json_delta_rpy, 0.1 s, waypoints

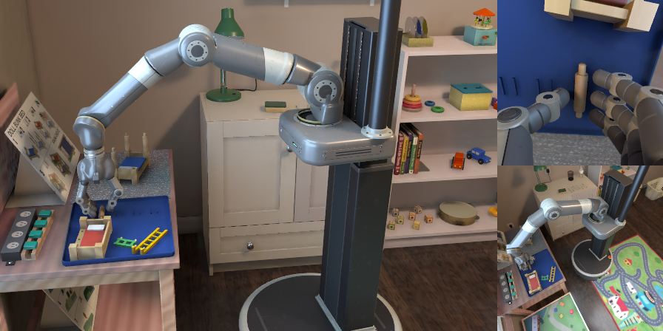R 732 -115 37, -1 0 -100, 100 -9 -1, 28, tips 0 -27 176, 30 25 178, 0 24 178, -30 24 178. Base. Camera 736 1561 933, -25 -87 -42, -96 28 1

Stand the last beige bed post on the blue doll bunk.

{"arm": {"position": {"x": -1.3, "y": 0.2, "z": -13.2}, "rotation": {"roll": 0.0, "pitch": -0.1, "yaw": 0.0}, "grip": 0.19, "thumb": {"thumb_x": 0.0, "thumb_y": 1.0, "thumb_z": -0.4}, "index": {"index_x": 0.0, "index_y": -0.5, "index_z": -0.1}, "middle": {"middle_x": 0.0, "middle_y": 0.1, "middle_z": -0.1}, "ring": {"ring_x": 0.0, "ring_y": 0.1, "ring_z": -0.1}}}
